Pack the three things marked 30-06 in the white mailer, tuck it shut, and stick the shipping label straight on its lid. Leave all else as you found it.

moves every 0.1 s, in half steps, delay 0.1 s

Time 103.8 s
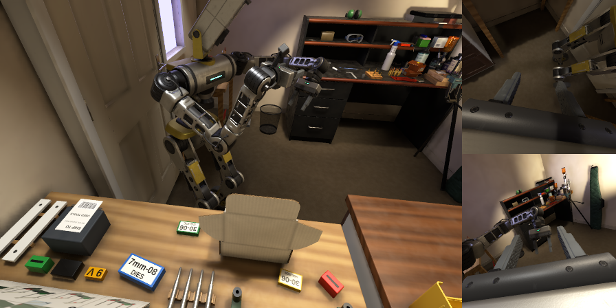C538 R557561450566507575575509434063e495623426 L581620496453579460435500576064e572591580

B542500500
B552500500
L502500499 B559500499
B564500499
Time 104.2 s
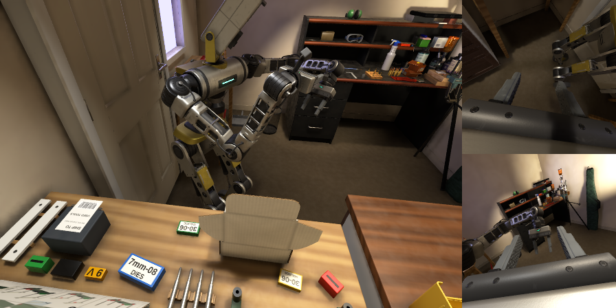C538 R572561438566507575574510434063e508623415 L596620484453579460435500576064e585591569

B566500500
B567500500
B565500500
B561500500
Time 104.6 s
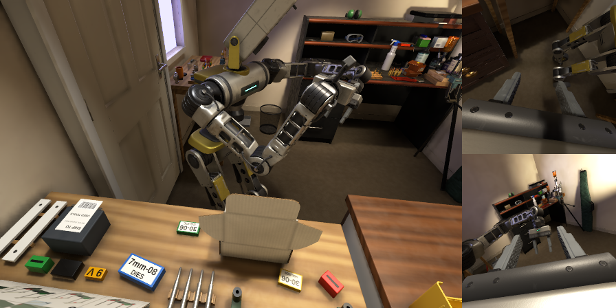C538 R594561420566507575574510434063e529623398 L618620465453579461435499576064e606591551

B555500500
B547500499
B537500499
B525500500
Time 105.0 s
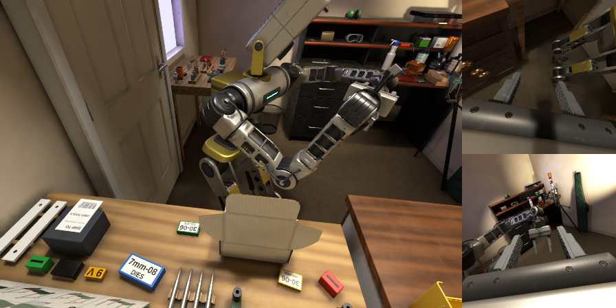C538 R613562404566507575574510434063e550623380 L637621450453579461435499576064e628591533

B513500500
B504500498
B500500492
B499500484
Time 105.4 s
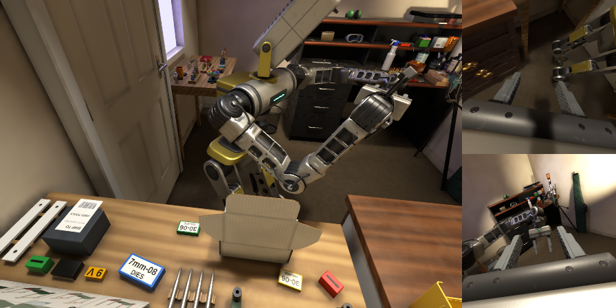C538 R614561402566507574574510433063e552623378 L639620447453579461436499577064e631591530

B500500475
B500500466
R499500498 L500500497 B501500457
B501500450
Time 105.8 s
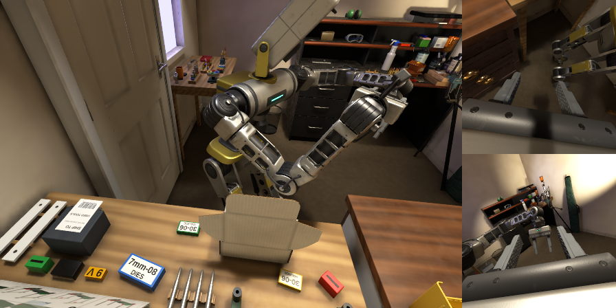C538 R608561393573507568567510426063e545623375 L637620436449579466444499583064e637591520

B500500443
B500500437
B500500431
R499500498 L499500498500502500500 B500500426
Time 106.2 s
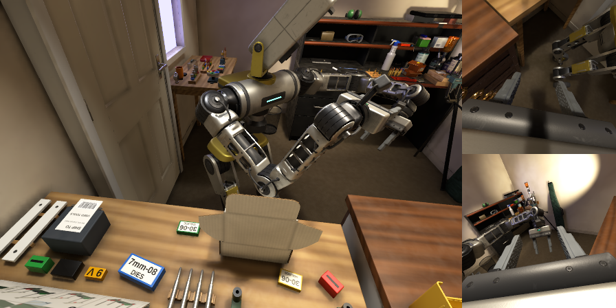C538 R595561379584507553552510415063e529623373 L631620415444579476460499592064e647591497

B500500422
B500500419
B500500417
B500500416
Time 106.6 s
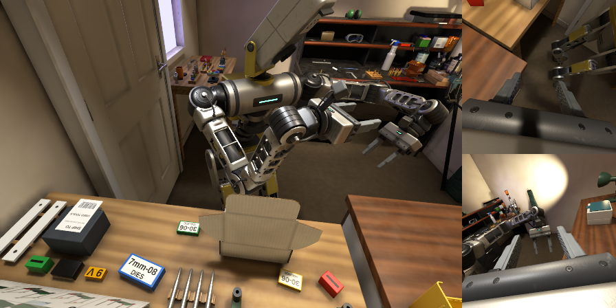C538 R574561363595507532531510405063e509623373 L618620390439579490483499599064e653591466

B500500416
B500500417
R500500500 B500500418
B500500421
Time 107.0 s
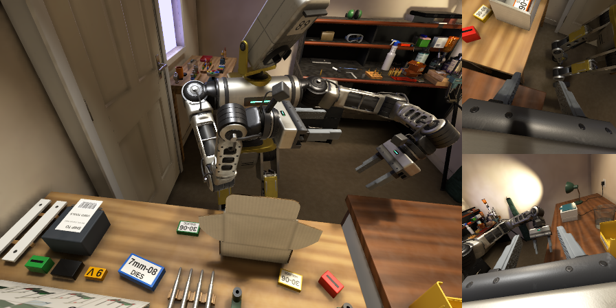C538 R550561354599507508507510401063e489623379 L599620369439579506508499600064e651591434

B500500424
B500500429
B500500434
B500500441
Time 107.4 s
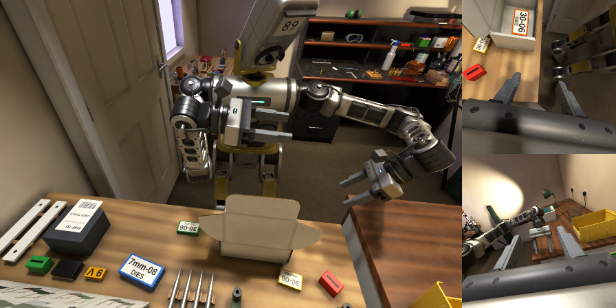C538 R527561350599507486486510402063e473623388 L578620355442579518529499596064e643591407

B500500447
R503500500 B500500454
B500500462
L503500500 B500500471
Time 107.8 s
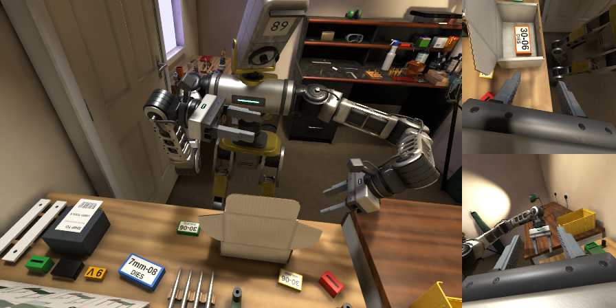C538 R513561350596507474473510404063e465623394 L565620348444579526541499591064e637591394

B500500479
B500500488
R502500499 L501500502500498500500
hold
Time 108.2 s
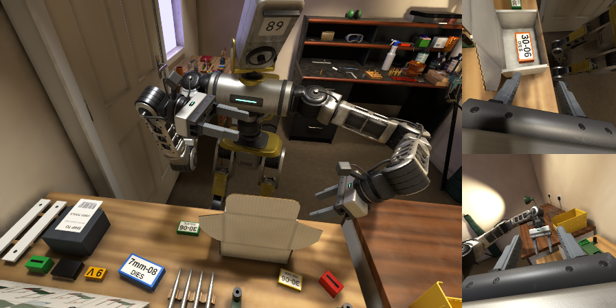C538 R508561351595507469468510406063e461623398 L559620346446579528546499589064e633591387

hold
hold
R488522501500498507500 L519504488
R477548503503496513500 L541510474
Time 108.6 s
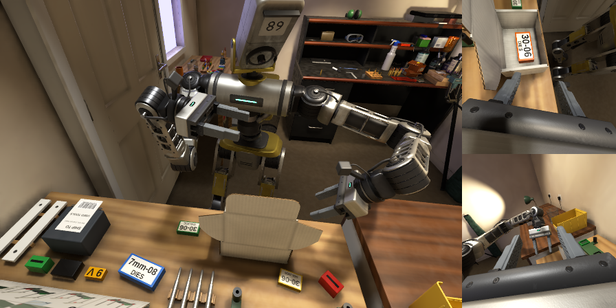C538 R507563351595509469468509406063e461623399 L561621346446579528545499589064e633591387

R464574502503494520500 L556518455
R457590503502492526500 L559528439
R452598504504492528500e445524530 L546540429
R451600505504492528500e430520536 L529548422
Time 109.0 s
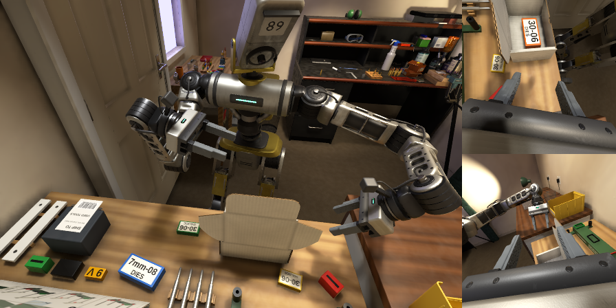C538 R499580352593525474472506404063e452628403 L572626334445579528545499589064e630593384

R448600505505492529500e419512539 L502552420
R448598505505490529500e426508539 L480556422
R450598503504490528500e429502539 L456556433
R450598503504492528500e439500539 L436550443497500500500
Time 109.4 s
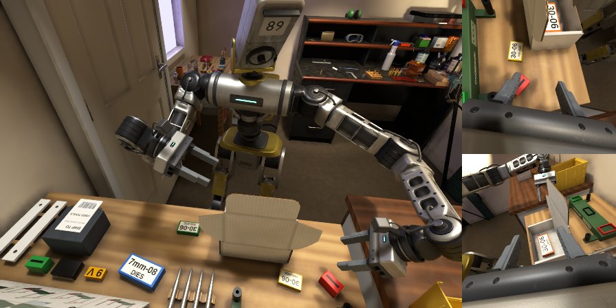C538 R488602352587545481477503403063e436630412 L569638318445579529545499589064e617598372

R448598505502492529500e439496539 L420540461
R449598506502492529500e451496535 L412532477
R448596505504492528500 L424522490
R448596505505492529500 L442512497
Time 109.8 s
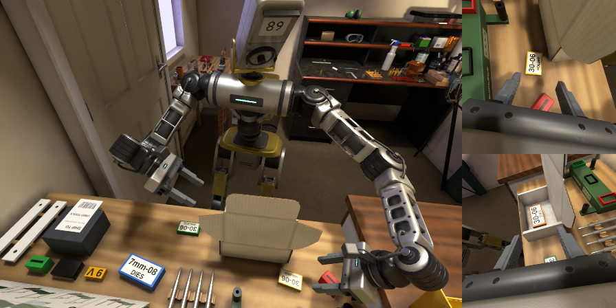C538 R477622353577562487482501402063e426630419 L553645312445579528545500589064e605602365

R448598505505492529500 L470506500
R449594506504492528500
R458576504503494523500
R470554503501496517500
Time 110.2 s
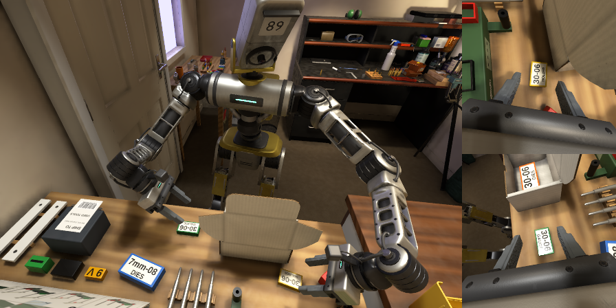C538 R468640354566575492488501401063e423630423 L549645312445579528545500589064e604602365

R483528501500498510500 L500500500
R494510499
hold
hold
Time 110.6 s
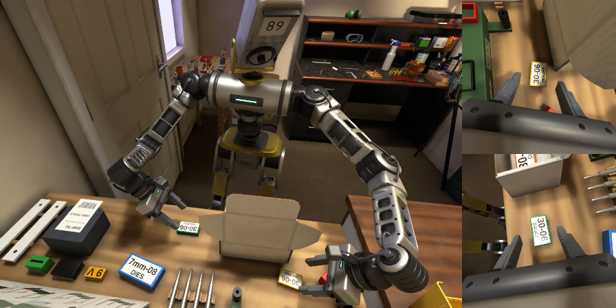C538 R464645354561579493489500401063e422630424 L549645312445579528545500589064e604602365

hold
hold
R509518498
R517536499500502500500
R522548499
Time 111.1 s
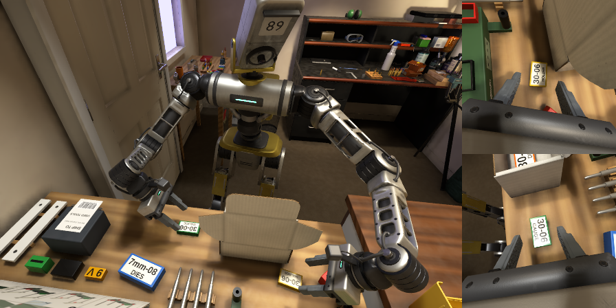C538 R466649354561579493488500401063e423632425 L549645312445579528545500589064e604602365

R520546497
R516538498
R513528500
R509518498
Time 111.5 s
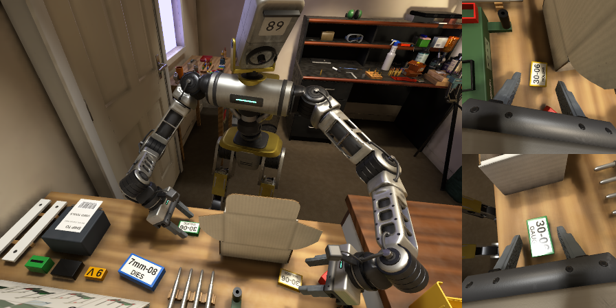C538 R470657354561579493488500401063e425634426 L549645312445579528545500589064e604602365

R504510499
R502504499
hold
R500500500500500500473
